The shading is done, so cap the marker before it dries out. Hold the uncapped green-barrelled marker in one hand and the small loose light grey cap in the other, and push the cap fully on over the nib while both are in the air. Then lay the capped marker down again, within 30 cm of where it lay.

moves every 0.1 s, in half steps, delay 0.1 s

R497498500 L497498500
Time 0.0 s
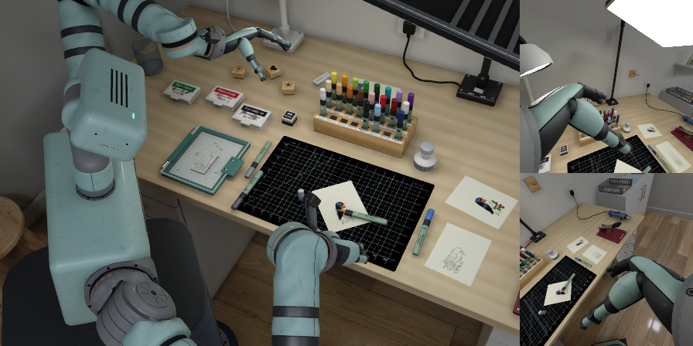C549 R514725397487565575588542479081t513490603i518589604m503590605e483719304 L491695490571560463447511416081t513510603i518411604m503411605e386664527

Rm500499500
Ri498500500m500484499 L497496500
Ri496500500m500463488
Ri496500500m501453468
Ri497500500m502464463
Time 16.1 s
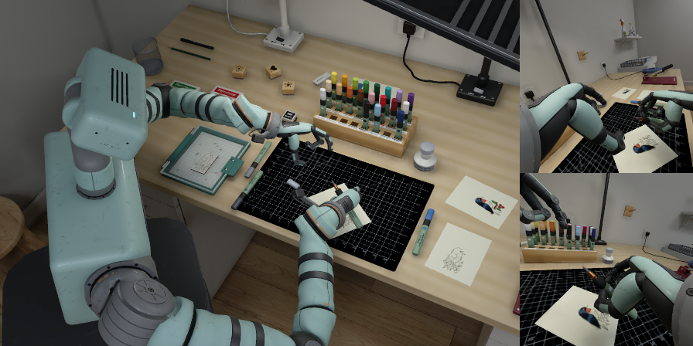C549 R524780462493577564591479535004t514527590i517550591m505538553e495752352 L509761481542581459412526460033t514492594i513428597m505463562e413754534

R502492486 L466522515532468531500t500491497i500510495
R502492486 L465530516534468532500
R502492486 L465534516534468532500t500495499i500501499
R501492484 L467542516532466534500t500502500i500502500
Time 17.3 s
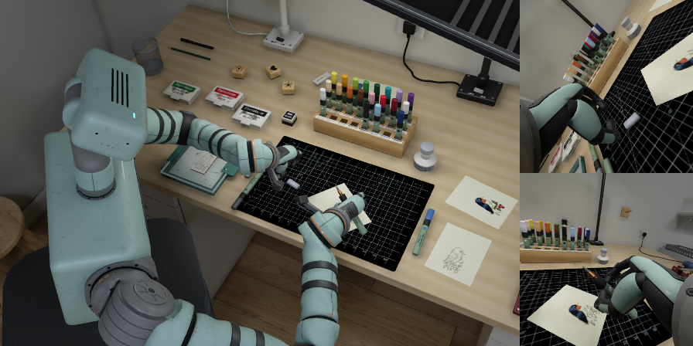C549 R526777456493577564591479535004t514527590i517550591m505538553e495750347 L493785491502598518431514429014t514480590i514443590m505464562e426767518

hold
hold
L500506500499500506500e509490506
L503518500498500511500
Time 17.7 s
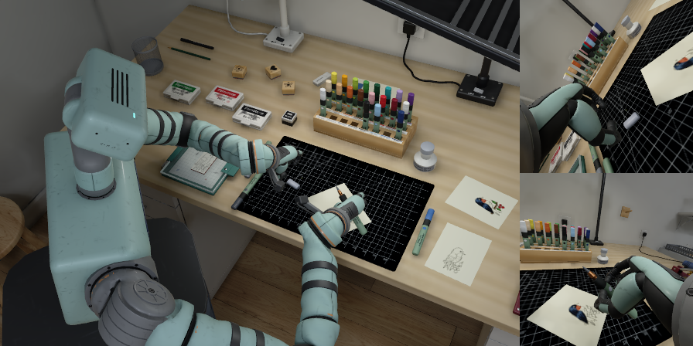C549 R526777456493577564591479535004t514527590i517550591m505538553e495750347 L493786491500598518431513429016t514480590i514441592m505463563e426766518

L507528500496500515500
L507538500496502518500
L504542499496502515500
L504538499498500511500
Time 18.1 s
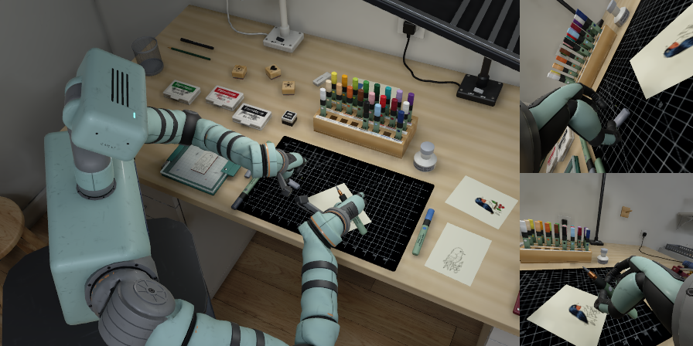C549 R526777456493577564591479535004t514527590i517550591m505538553e495750347 L495794492488598515430503429016t514480590i514441592m505463563e428765517

L502532499
L499524498
L497514500
L497506500
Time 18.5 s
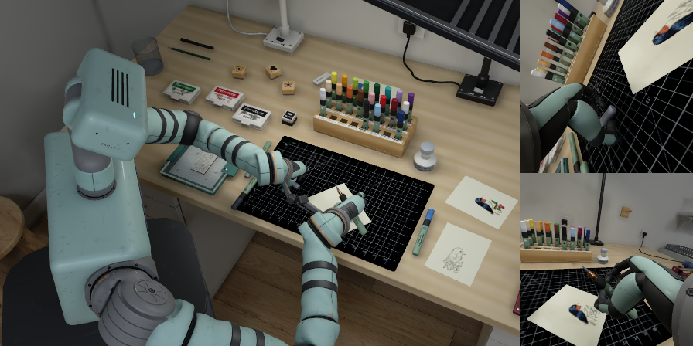C549 R526777456493577564591479535004t514527590i517550591m505538553e495750347 L495800492486598515430501429016t514480590i514441591m505463563e429765517

L498502497498500501500
hold
L499502498
hold
Lt500497500i500502501
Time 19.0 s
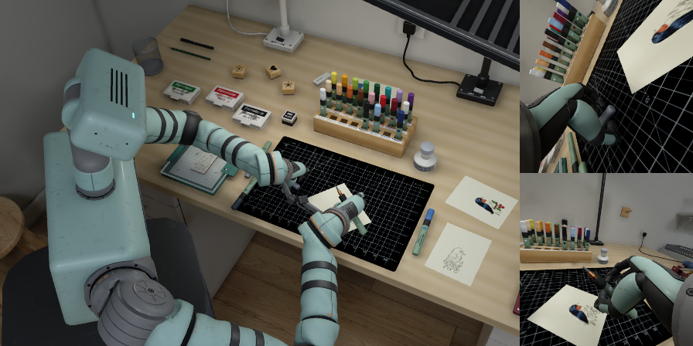C549 R526777456493577564591479535004t514527590i517550591m505538553e495750347 L495801491486598515430500429016t514480590i514441591m505463563e429765517

Lt501495500i501504501
hold
Li501504501
Li500504501
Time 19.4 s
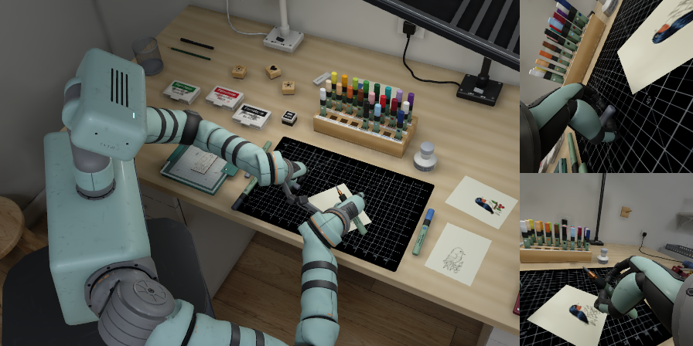C549 R526777456493577564591479535004t514527590i517550591m505538553e495750347 L495801491486598514430500429009t514476590i515445591m505463563e429765517

Lt500499500i500504501
Lt500498500i500504501
Lt500497500i500504501
Lt500500499i500501500
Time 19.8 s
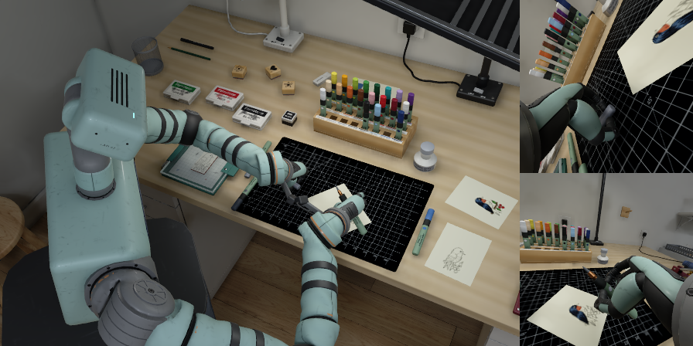C549 R526777456493577564591479535004t514527590i517550591m505538553e495750347 L495801491486598514430500429006t514474590i515449591m505463563e429765517

Lt501495498i501504498m500500498
Lt501490496i501508496m500500497
Lt501489496i501509496
Lt501489496i502510496m500500497
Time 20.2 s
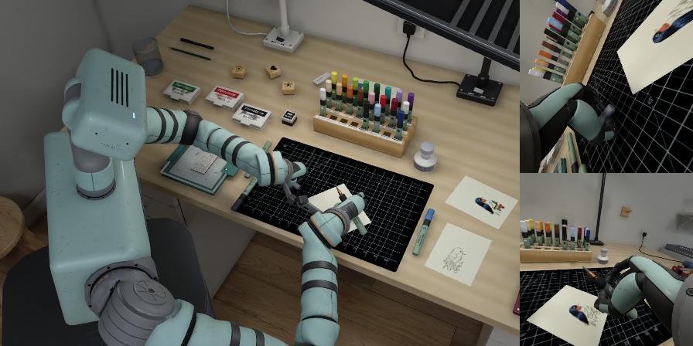C549 R526777456493577564591479535004t514527590i517550591m505538553e495750347 L495801491485598514430500429004t515473589i515450590m505463560e429765517

hold
Lm500500497
hold
hold
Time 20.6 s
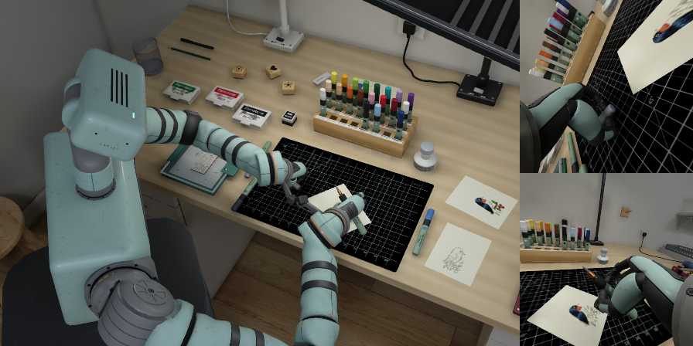C549 R526777456493577564591479535004t514527590i517550591m505538553e495750347 L495801491485598514430500429004t514473590i516450590m505463557e429765517

R499494498504502502500 L499488498m500500498
R499490498508504504500 L500472497497502500500e508492504
R500486497509506506500 L506454491489504498500t502491496i501509496m500500498e512486509
R500484497513508508500 L512438486482506496500t501495498i500505498m500500498e515482507
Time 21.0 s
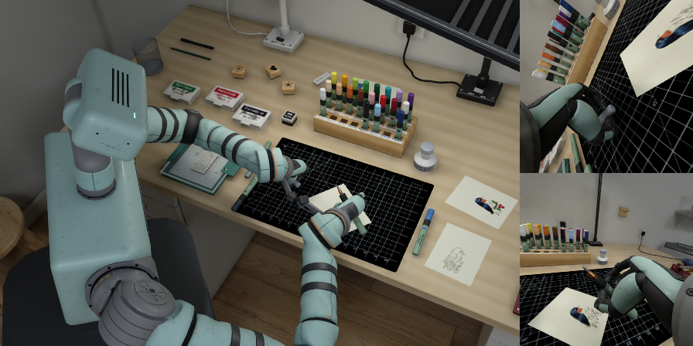C549 R526776456493574567593480531004t514527590i517550591m505538553e494752346 L496796490486598511429498430004t514473590i516450591m505463555e430764518

R498482497518510511500 L521424482474508495500t501496498i500504498
R498480497522510513500 L528416477467510492500m500499498
R499482498523512515500 L530414473461512491500
R499482498522512513500 L531414472460514492500
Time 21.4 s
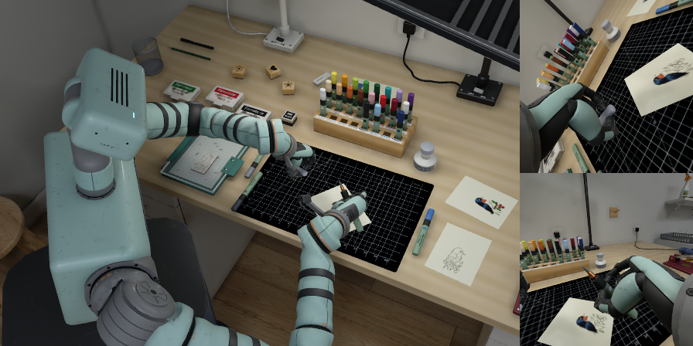C549 R526772456492561579597486521004t514527590i517550591m505538553e490757345 L502778485492599487423485438005t515473590i515449591m505462553e434759520

R497482500522512513500e481526501 L533418471458514491500t501494498i501505498
R497482502522512513500 L536422471456514490500t501493497i501507497
R498482501522512513500 L535426470456514490500t501492496i501508496e524498482
R497480502523512515500 L535428470456514490500t501491496i501509496e527502475
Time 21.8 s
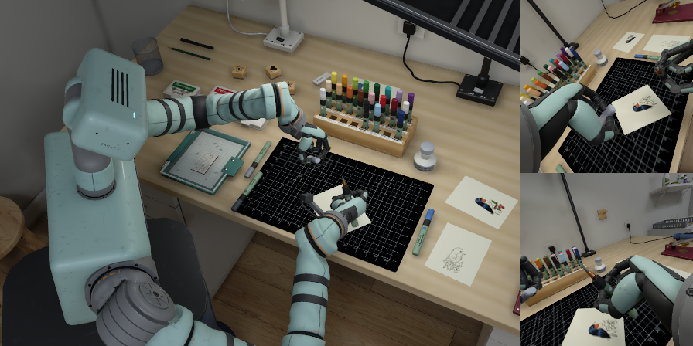C549 R526768457494546588599494510004t514527590i517550591m505538553e485763346 L511761478495590456416473454005t515473590i515450591m505462552e439755519

R497480502523512515500 L535432470456514490500t502490495i502510495e525502474
R497480502522512513500 L535436470457512489500t502489495e526502471
R496478505522512513500 L532440469457512489500t501488495i502511494e527504465
R496478505524514512500 L532442469456514490500t501488495e527506463
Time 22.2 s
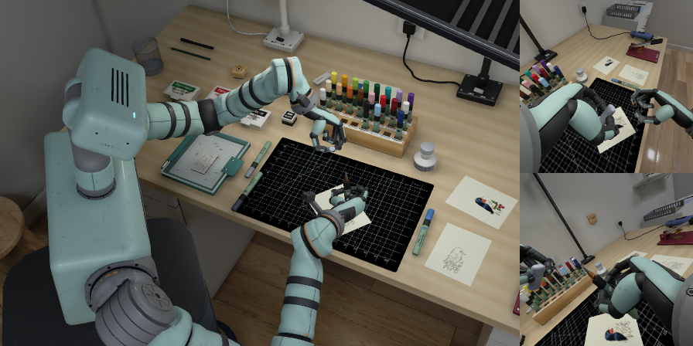C549 R526763458498530595600505501004t514527590i517550591m505538553e479770349 L519746470494571429410467474004t515473590i515450591m505462552e445755513

R496474505524514512500 L532446469456514490500e528506460
R498472507523512515500 L532452469457514489500
R499470508523512515500 L531458468457514489500
R499466508522512513500 L528466467458512491500
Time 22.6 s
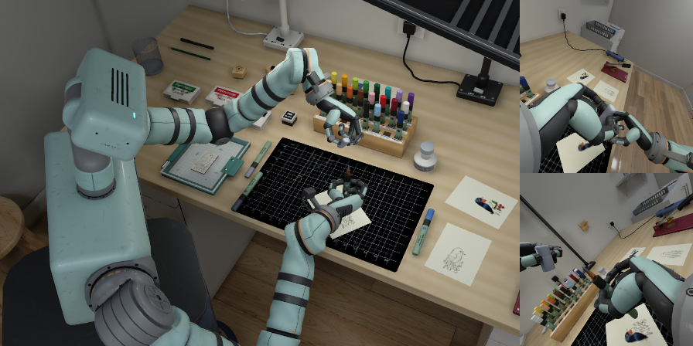C549 R526757460505512599598517493004t514527590i517550591m505538553e472776356 L526735463489544411405468496004t515473590i515450591m505462552e451756505

R498468507518510511500 L523476473464510492500
R499470506513508508500 L516486478471508494500
R500476503509506506500 L510494483479506495500t501490496i502510495
R500482503508504504500 L505498489488502497500t501494498i501506497
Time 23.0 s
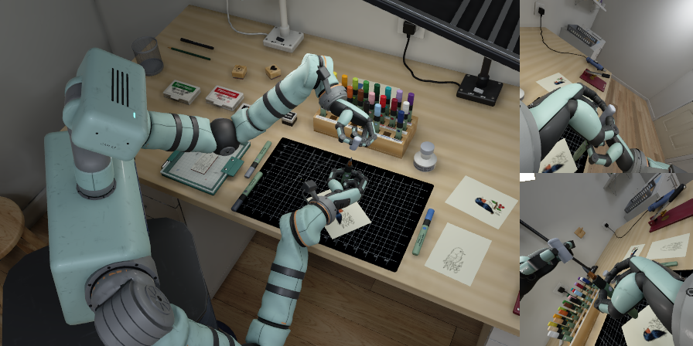C549 R527751461511502599596525489004t514527590i517550591m505538553e468778362 L531731457484523404404473510004t515473590i515450591m505462552e454757497

R498490501 L501498494493500498500t501495499i501505498
L498498497
hold
L499498498500500500500
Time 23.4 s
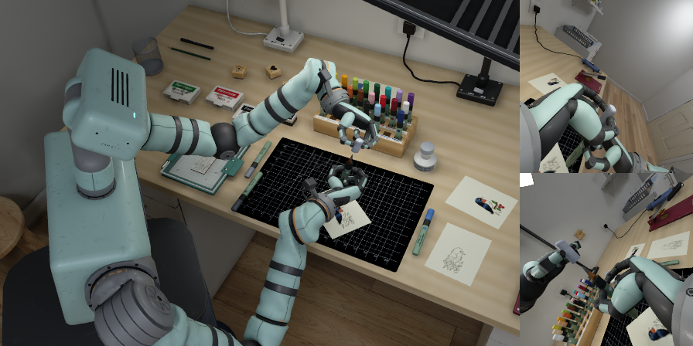C549 R527750461511500599596526489004t514527590i517550591m505538553e468778363 L531731457484520403404475510005t515474591i515450591m505462552e454758496

hold
hold
hold
L494498499502494496500e496512488
L492500499503486490500
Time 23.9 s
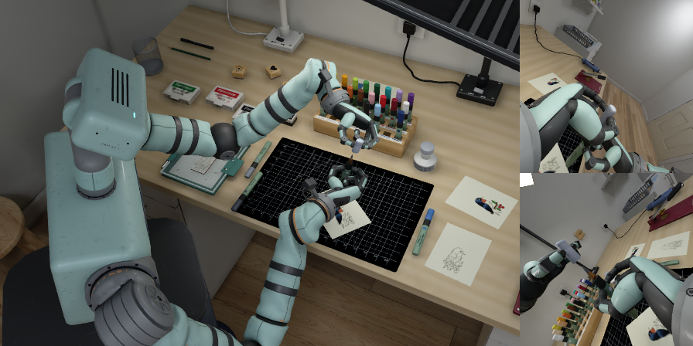C549 R527750461511500599596526489004t514527590i517550591m505538553e468778363 L531731457485520403404475510005t515474591i515450591m505462552e453760495

L490500497502484489500
L490502497503486490500
L492508499
L494512499500498497500
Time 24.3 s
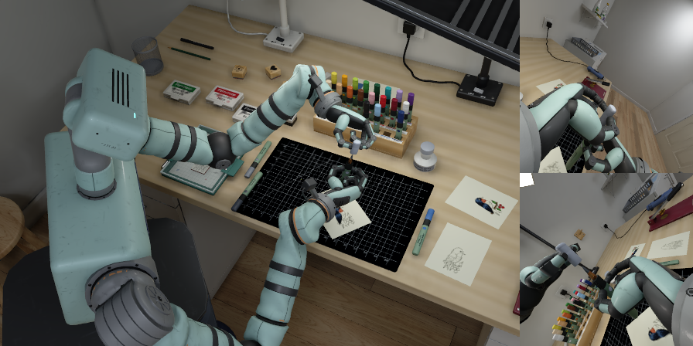C549 R527750461511500599596526489004t514527590i517550591m505538553e468778363 L530733457497523403402482499005t515474591i515450591m505462552e449765493

L496514501
L494510499
hold
hold
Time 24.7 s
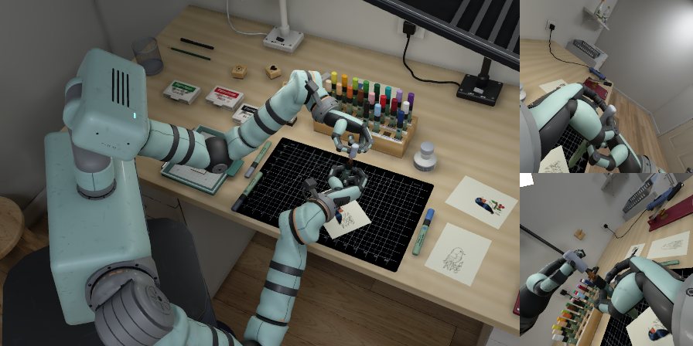C549 R527750461511500599596526489004t514527590i517550591m505538553e468778363 L529736457497523403402483498005t515474591i515450591m505462552e448767492

hold
L499498498
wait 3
L497502500501502502500
L496508501
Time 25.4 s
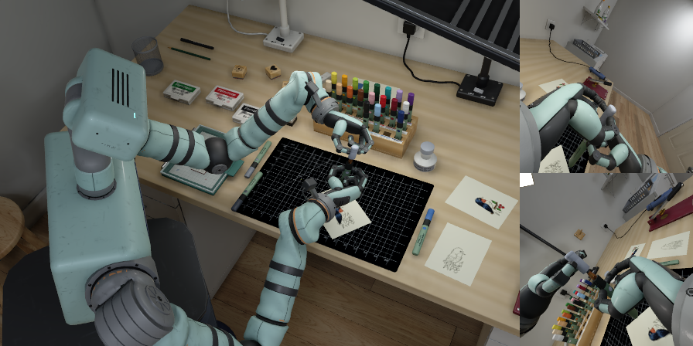C549 R527750461511500599596526489004t514527590i517550591m505538553e468778363 L529736457497523403402482499005t515474591i515450591m505462552e448766492

L496510501
L497508500e496500508
L497502500500502500500e496496515
Le498496514
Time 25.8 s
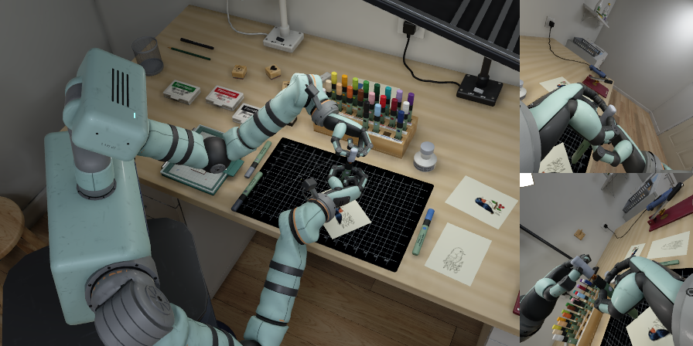C549 R527750461511500599596526489004t514527590i517550591m505538553e468778363 L529739457496523403402482500005t515474591i515450591m505462552e447767494

hold
hold
hold
L496502498500498500500
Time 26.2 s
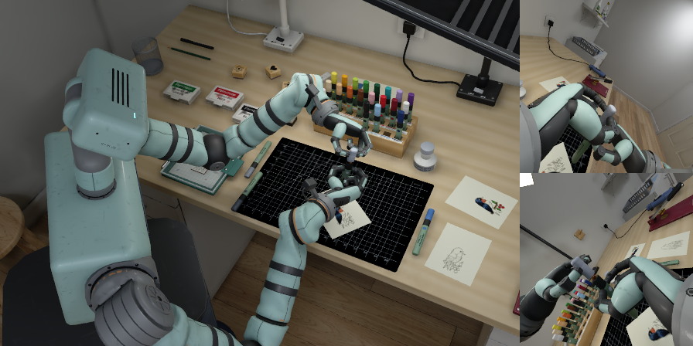C549 R527750461511500599596526489004t514527590i517550591m505538553e468778363 L529739457496523403402482500005t515474591i515450591m505462552e446767495

L496506498499498498500
L496508498
L496508498
L497508500
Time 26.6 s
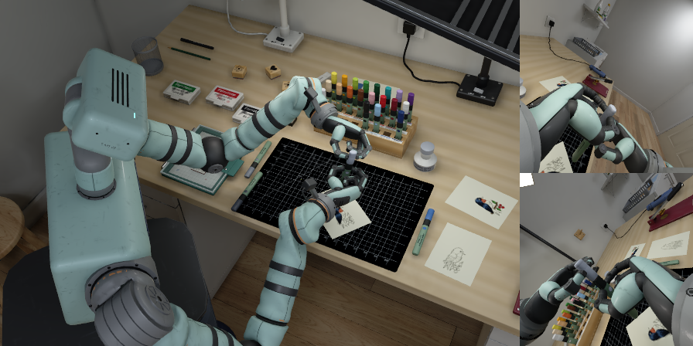C549 R527750461511500599596526489004t514527590i517550591m505538553e468779363 L528741457497523403402482499005t515474591i515450591m505462552e445768494

L496508501t500493497
L496510501t499492496i501507497
L496510498t499491495i501508496
L496506498t499490495i501509495
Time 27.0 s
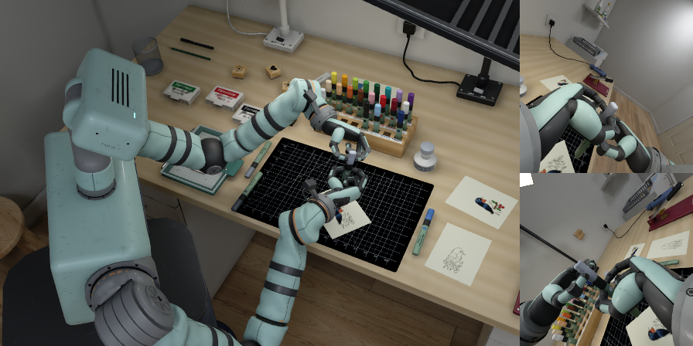C549 R527750461511500599596526489004t514527590i517550591m505538553e468779363 L528743457496523403402482499004t515473590i515450591m505462552e444769494

Lt500489495i502510495
Lt501488495i502511494
hold
Rt503513494i501487493 Lt501487494i502512494
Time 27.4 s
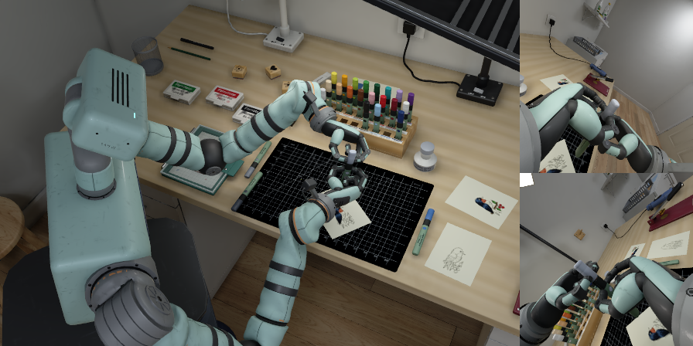C549 R527750461511500599596526489004t514527590i517550591m505538553e468779363 L528743457496523403402482499004t515473590i515450591m505462552e444769494

Rt503514493 L497502500t501486493i503513493
Ri501486492 L497506500
hold
hold
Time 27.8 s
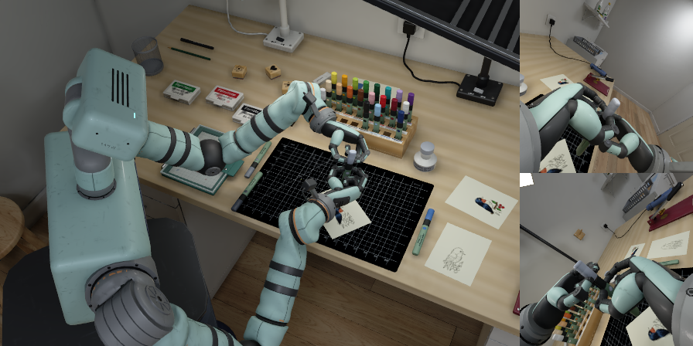C549 R527750461511500599596526489004t514527590i517550592m505538553e468779363 L528744457496523403402482499004t515473590i515450591m505462552e443770494

hold
Rt504515492i502485490 L497502500t501485492i503514492
Rt504516492 L497504500t501484492
hold
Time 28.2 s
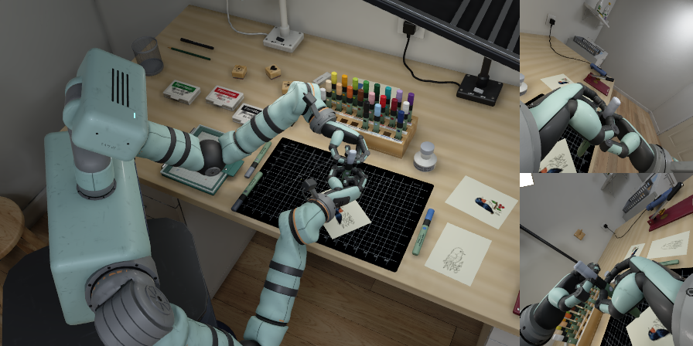C549 R527750461511500599596526489004t514527590i515549591m505538553e468779363 L528744457496523403402482499004t515473590i515450591m505462552e443770494

L497500500
hold
hold
Rt504517491i504484490 L496502498t501483491i503516491
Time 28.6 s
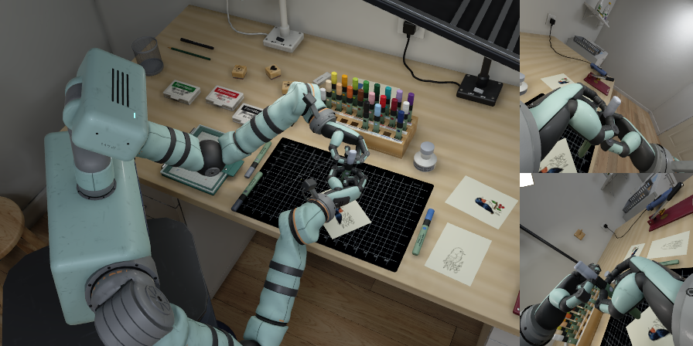C549 R527750461511500599596526489004t514527590i515549591m505538553e468779363 L528745457496523403402482499004t515472590i515450591m505462552e443770494

Ri504483489 L496506498t502483490i504516490
Rt504518490
hold
hold
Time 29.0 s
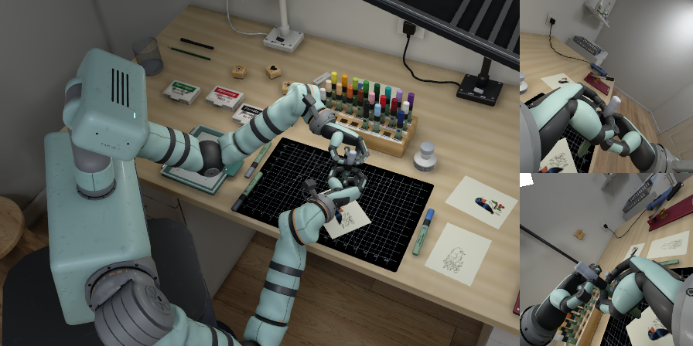C549 R527751461512500599596526489003t513528590i515549591m505538553e467779363 L527745457497523403402482499003t516472590i515450591m505462552e443770494

L497506500
Ri504482488 L497508500t501482490i504517489
hold
hold
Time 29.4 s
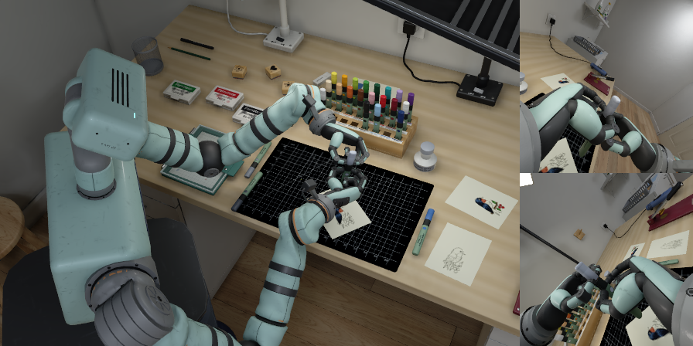C549 R527751461512500599596526489003t512528590i515549591m505538553e467779363 L527746457497523403402483499003t516472590i515451590m505462552e442771494

L499492498i504517490
L500480497
R499494498500500500500 L502472496
Re508494497 L503470498
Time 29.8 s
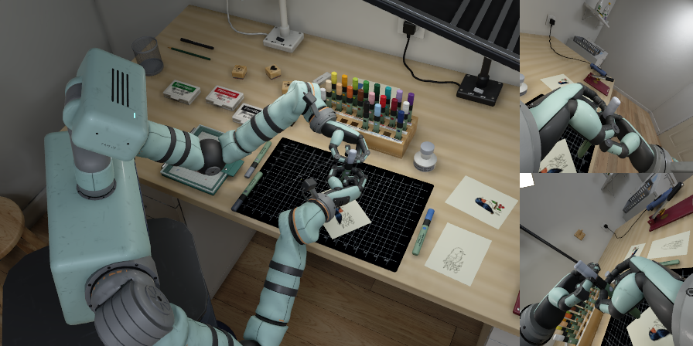C549 R527750461512500599596526489003t514527590i515549591m505538553e468779363 L528742457496523403402482499003t515472590i515450591m505462552e444769495

L502480499t501486493i503514492
Lt500491495i502510494m500500499
Lt500493497i502509495
hold
